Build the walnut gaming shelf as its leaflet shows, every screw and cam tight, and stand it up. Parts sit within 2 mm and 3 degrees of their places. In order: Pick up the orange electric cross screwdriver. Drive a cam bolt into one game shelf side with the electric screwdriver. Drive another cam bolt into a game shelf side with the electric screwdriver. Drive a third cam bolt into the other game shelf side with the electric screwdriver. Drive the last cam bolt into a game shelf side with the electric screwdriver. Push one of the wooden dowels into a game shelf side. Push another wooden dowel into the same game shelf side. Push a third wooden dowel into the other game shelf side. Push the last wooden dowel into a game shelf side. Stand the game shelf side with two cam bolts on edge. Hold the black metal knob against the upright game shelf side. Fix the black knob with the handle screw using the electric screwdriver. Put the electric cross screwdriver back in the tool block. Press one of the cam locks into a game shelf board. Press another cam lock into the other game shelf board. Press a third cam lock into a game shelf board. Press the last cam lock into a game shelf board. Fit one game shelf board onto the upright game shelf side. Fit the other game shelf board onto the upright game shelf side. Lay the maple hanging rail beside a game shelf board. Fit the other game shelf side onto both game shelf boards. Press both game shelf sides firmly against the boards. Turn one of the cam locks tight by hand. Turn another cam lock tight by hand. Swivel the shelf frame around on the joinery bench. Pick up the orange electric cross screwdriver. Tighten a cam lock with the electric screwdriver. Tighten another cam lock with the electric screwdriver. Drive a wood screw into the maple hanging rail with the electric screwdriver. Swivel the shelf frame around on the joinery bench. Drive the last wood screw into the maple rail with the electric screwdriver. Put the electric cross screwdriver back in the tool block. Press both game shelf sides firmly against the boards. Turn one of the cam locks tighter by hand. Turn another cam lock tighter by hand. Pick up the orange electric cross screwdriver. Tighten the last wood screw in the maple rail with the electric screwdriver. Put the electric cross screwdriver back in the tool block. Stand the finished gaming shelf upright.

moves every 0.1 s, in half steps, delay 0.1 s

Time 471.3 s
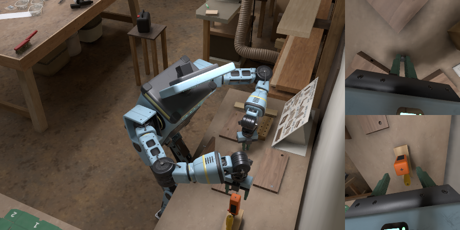C542 R555818469500600499590500457072e480778474 L589875588501600500600500509013e617792655

L495446486502490500500e502466492
L483438459500474500500
L472436431500456500500
L468442422500450500500
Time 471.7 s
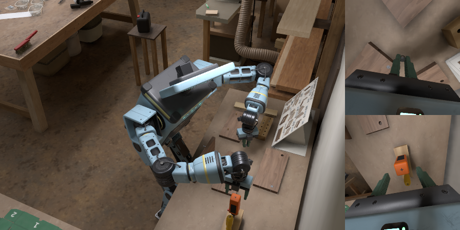C542 R555817469500600499590500457072e480777474 L586863581501600500597499523013e617786647

L470448429500454500500
L478460447500466500500
L485474468500478500500e494482466
L493490486e496488483
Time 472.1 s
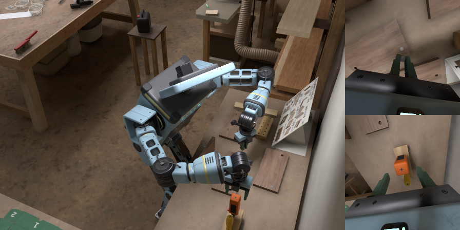C542 R555818469500600499590500457072e480778474 L580853568501600501586499551013e616782634

L499498496
hold
hold
hold
